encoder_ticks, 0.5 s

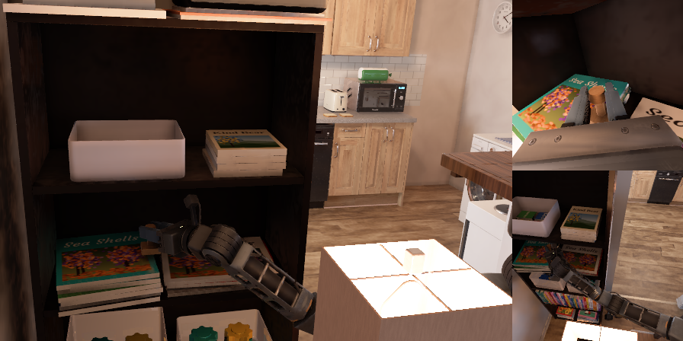R joints 27 59 -13 72 -33 -59 -146, 1074 -391 135, 64 -76 -12, -76 -65 1, 28. Torso joints 442. Camera 1129 773 659, -25 -92 -30, -97 24 5
2352,2721,1898,2865,1677,1378,389,28,442

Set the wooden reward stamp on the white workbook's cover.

2423,2571,1897,3160,1699,1261,294,0,442
